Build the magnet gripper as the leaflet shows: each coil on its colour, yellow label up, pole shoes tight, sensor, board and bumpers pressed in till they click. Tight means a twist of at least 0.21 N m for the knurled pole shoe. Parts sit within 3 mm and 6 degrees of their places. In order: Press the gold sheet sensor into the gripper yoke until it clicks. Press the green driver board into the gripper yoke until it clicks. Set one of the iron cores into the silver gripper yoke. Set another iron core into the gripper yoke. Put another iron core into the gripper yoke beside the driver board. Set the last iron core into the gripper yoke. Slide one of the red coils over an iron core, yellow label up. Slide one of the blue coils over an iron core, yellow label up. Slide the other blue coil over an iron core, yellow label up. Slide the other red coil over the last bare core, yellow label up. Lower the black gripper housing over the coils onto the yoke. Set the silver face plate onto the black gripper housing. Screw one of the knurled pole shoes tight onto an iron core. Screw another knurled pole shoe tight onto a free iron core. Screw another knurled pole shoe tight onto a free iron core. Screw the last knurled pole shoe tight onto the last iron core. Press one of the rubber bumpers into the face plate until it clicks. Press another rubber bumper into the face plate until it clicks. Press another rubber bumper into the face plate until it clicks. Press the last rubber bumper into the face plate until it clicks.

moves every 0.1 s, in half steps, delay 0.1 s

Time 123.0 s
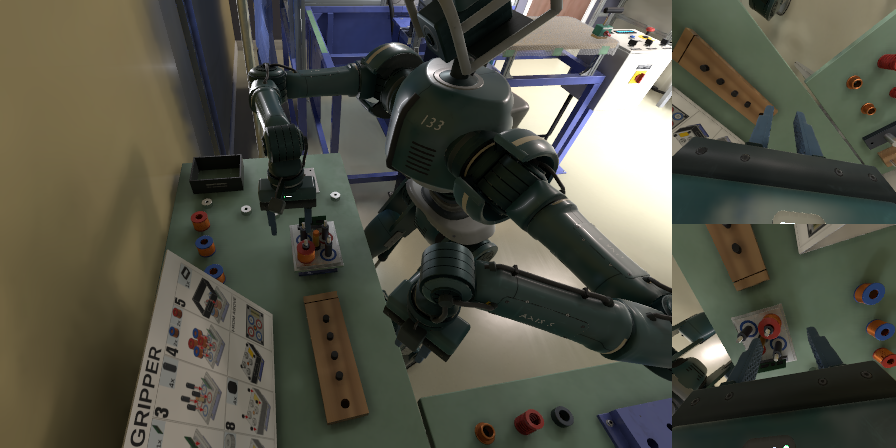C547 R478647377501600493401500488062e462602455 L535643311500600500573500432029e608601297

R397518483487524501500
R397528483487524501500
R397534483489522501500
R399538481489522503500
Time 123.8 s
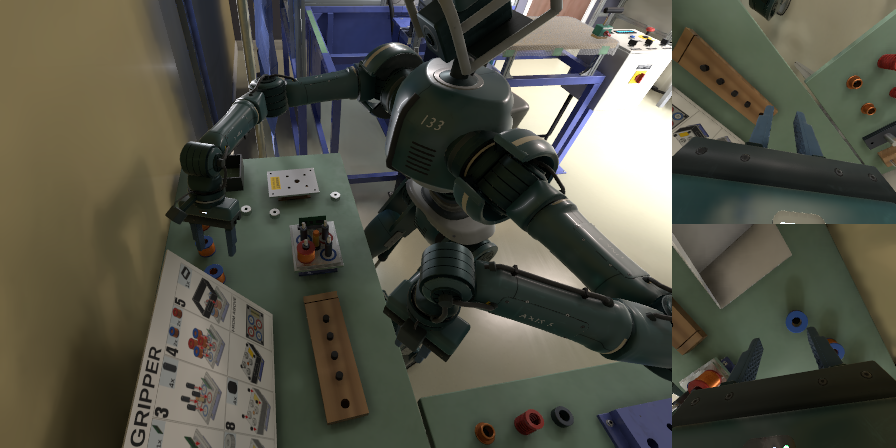C547 R436661370496597477402501521062e462610454 L535643311500600500573500432029e608601297

R478550496498504501500
R495532496
R502516499
hold
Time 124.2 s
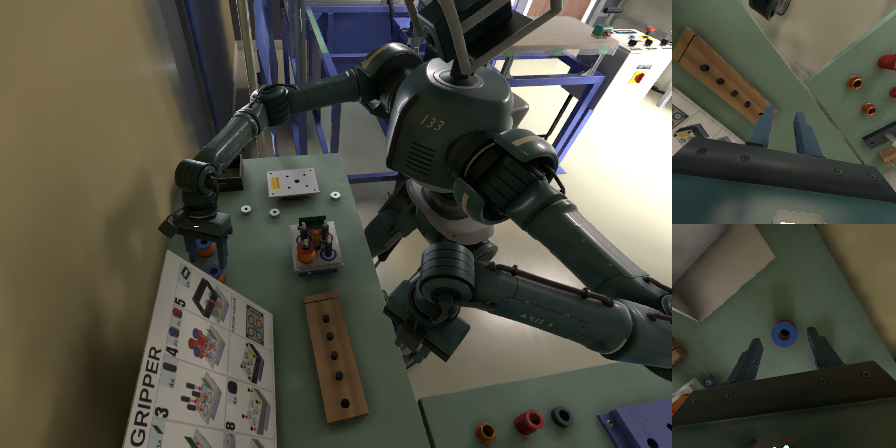C547 R433668369495597476403500523062e463613453 L535643311500600500573500432029e608601297

hold
R500500500
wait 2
R500512500500500500494
R502526501
R502544501
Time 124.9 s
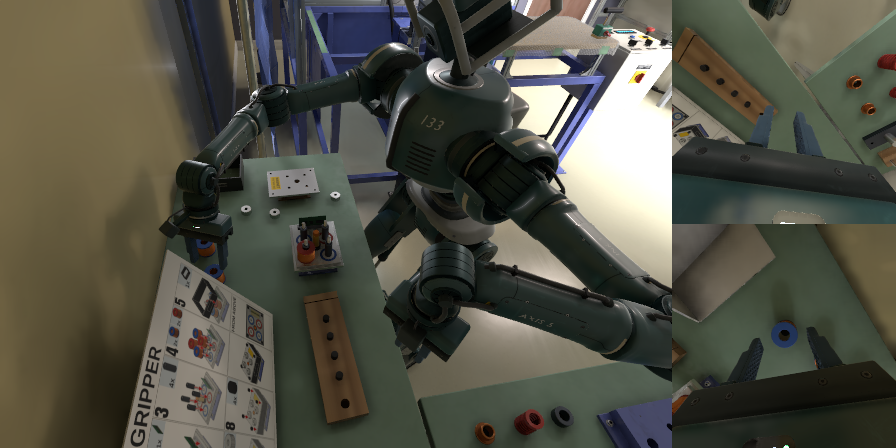C547 R433669369495597476403500523057e463614453 L535643311500600500573500432029e608601297

R502552499
R500548500
R500536500499500502500
R500520500
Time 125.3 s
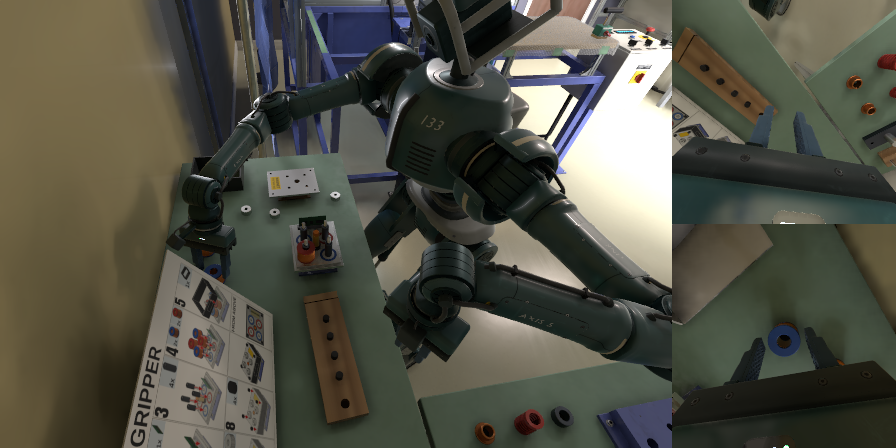C547 R433679369495597476403500523056e464619453 L535643311500600500573500432029e608601297

R500506500
hold
R499500502500500500460
R500500500500500500460
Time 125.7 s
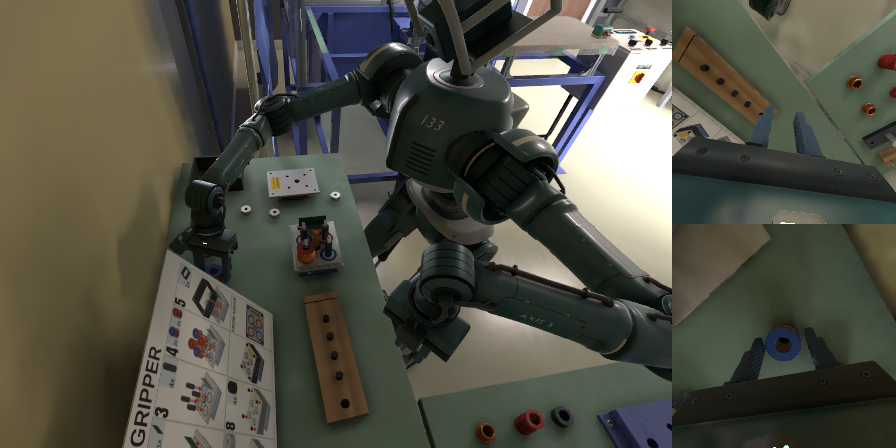C547 R433681369494597476403500523056e464620453 L535643311500600500573500432029e608601297

R500500500500500500460
R500500500500500500460
R500500500500500500490
R500500500500500500490
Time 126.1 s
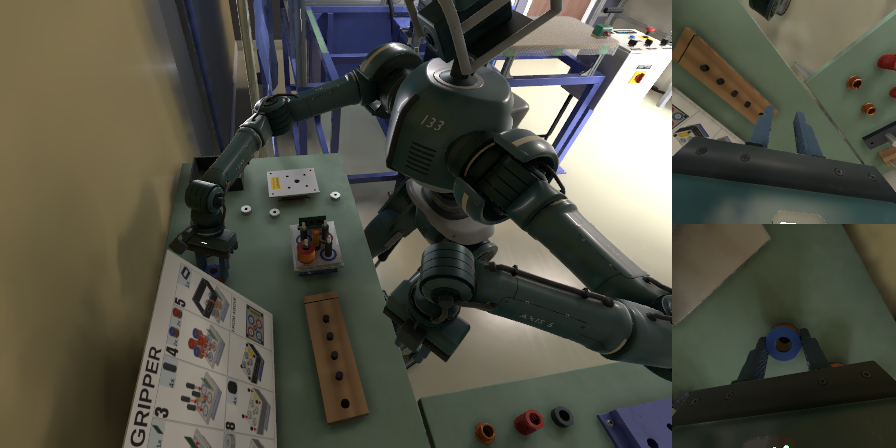C547 R433681369494597476403500523044e464620453 L535643311500600500573500432029e608601297

R500500500500500500490
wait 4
R500482500
R500460500500498500500
R501430498500494500500
R502410499500488500500
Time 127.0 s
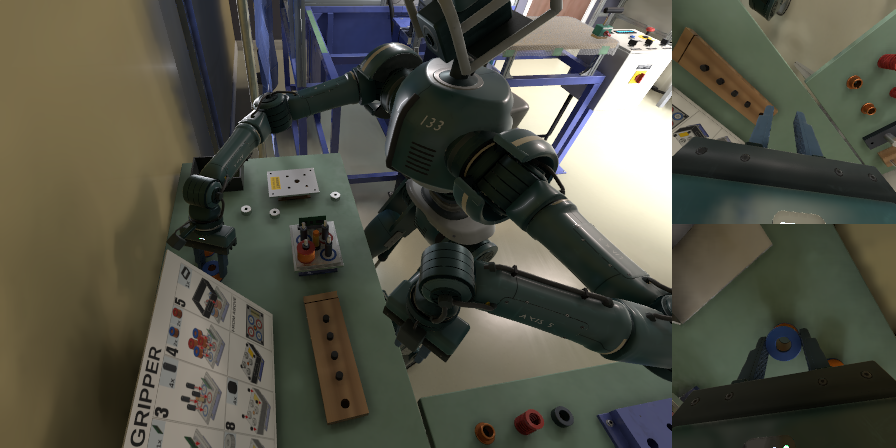C547 R433676369494597476402499522044e463618453 L535643311500600500573500432029e608601297

R501396498500486500500
R500392500500486500500
R501388498500484500500
R504390499500484500500
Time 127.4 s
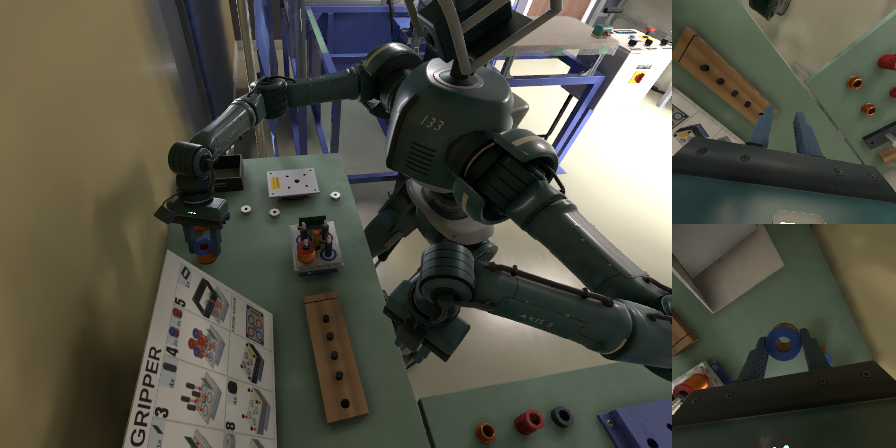C547 R433652369497597476401499511044e462606453 L535643311500600500573500432029e608601297

R515396504500484500500
R532406513500486500500
R559432527500486500500
R585462537501484498500
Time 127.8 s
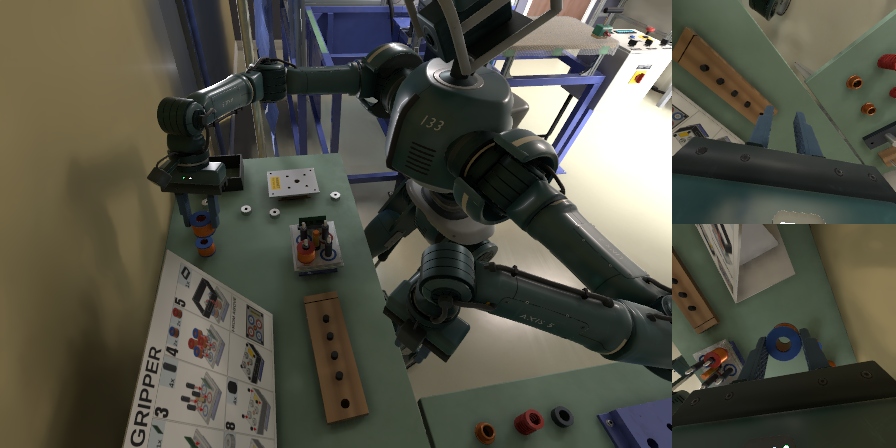C547 R438634371499597476400499501044e462598454 L535643311500600500573500432029e608601297

R596488542501484498500
R602498544501484498500
R602502544501486498500
R604502544501486498500
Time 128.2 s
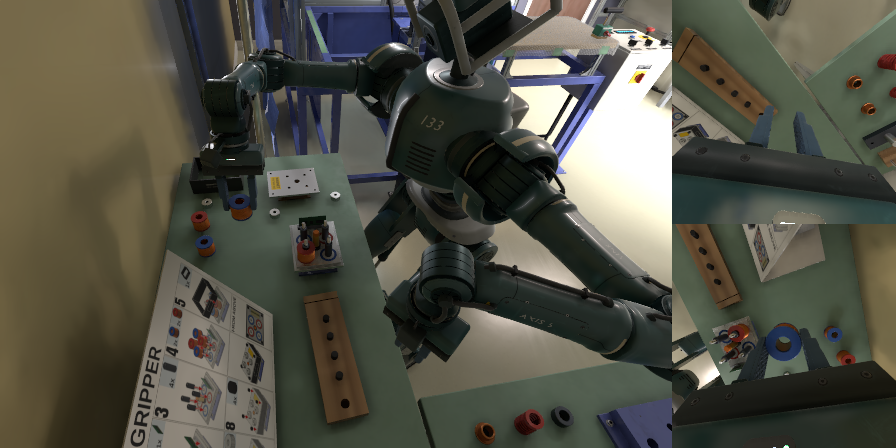C547 R458632380501597476401499490044e460597465 L535643311500600500573500432029e608601297

R602502544501486498500
R600508543501484498500
R589532538501484498500
R572558531501486498500
